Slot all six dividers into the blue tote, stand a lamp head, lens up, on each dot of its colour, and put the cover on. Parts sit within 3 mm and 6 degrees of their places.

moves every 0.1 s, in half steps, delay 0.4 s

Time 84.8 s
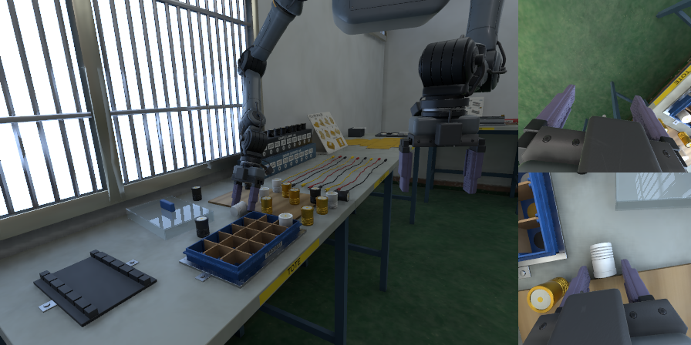C513 R482579463476591466418500558054e495463543 L579543376500600500403500526094e639488444

hold
R507506501499500498460
R509504501499500498490
R507504501501500497490
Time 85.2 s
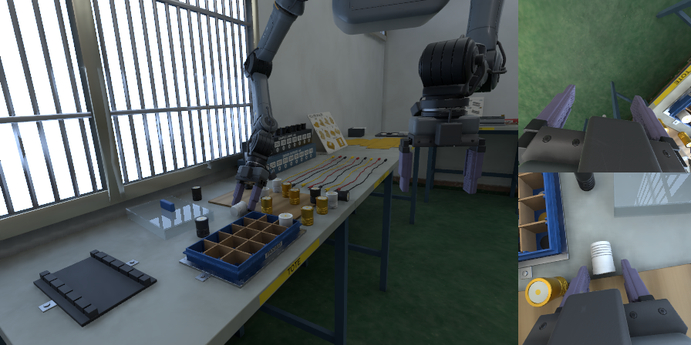C513 R482579463467583454418500558054e500464546 L579543376500600500403500526094e639488444

R507504501501500497490
hold
hold
hold
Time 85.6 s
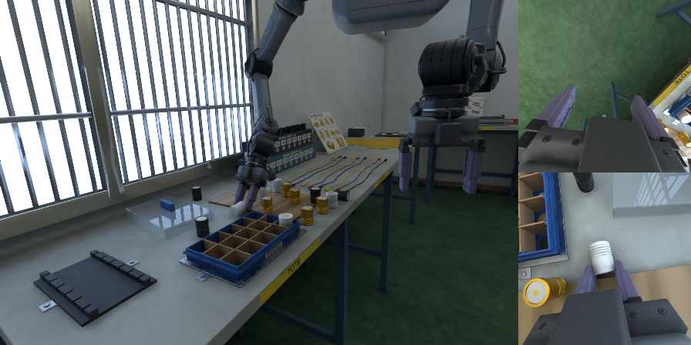C513 R481579463466582453418500558035e500465546 L579543376500600500403500526094e639488444

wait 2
R507488501
R507468501
R500436500e470456521
R497414493498502496500e460442523
R498422473491514484500e467454516
R502442447485526469500
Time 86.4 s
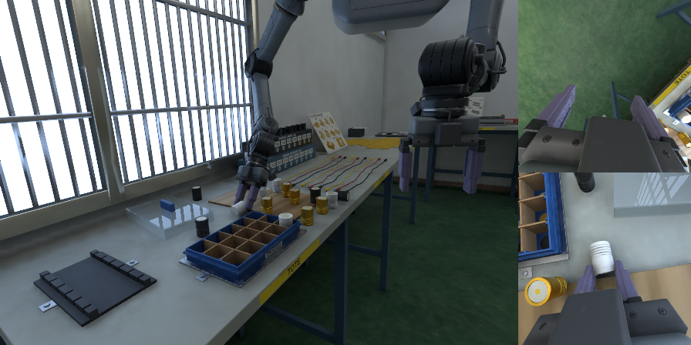C513 R482578463467582453418500558035e500464547 L579543376500600500403500526094e639488444

R503468429481534460500
R501488424480538456500
R502496426479538455500
R502496426479538455500
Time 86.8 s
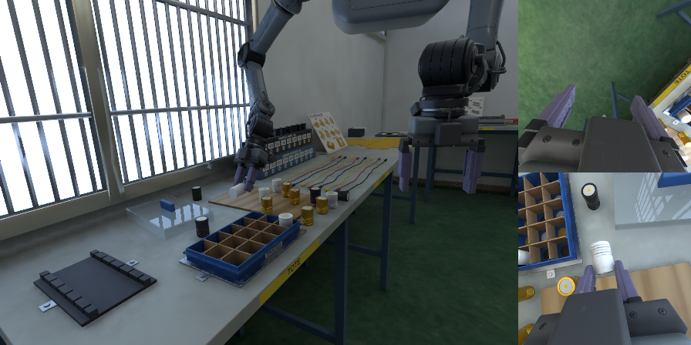C513 R482562461469583453422506562035e493454551 L579543376500600500403500526094e639488444

R499496425481538454500
R501496424485538452500
R502496426488536451500e505542448
R502496426490536450500
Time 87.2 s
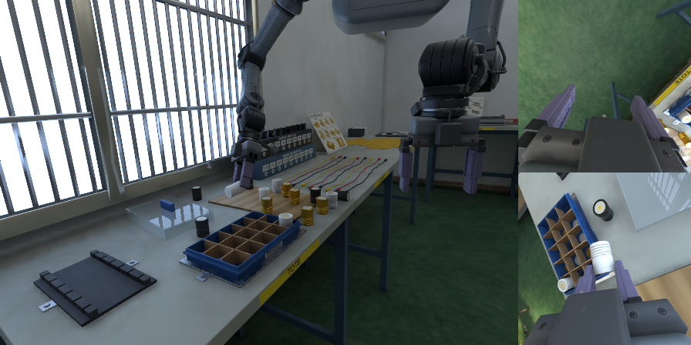C513 R483558445483583448449538577035e494459547 L579543376500600500403500526094e639488444

R500494426492536449500
R502494426492536449500
R499494425492536449500
R501494424492534449500
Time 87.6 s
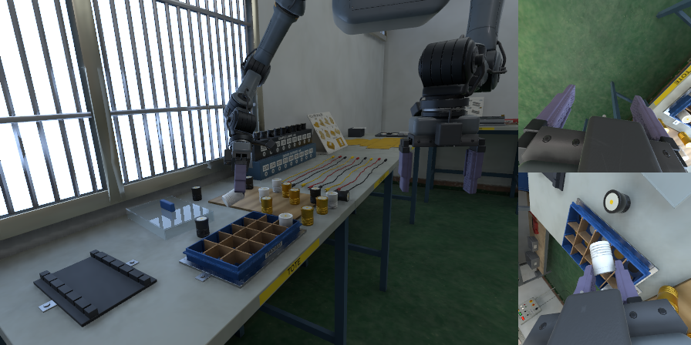C513 R484557428497581441491558581035e497469538 L579543376500600500403500526094e639488444

R502494426497532450500
R501496428502532447500
R498494427503532445500
R499494425501530445500e520520397
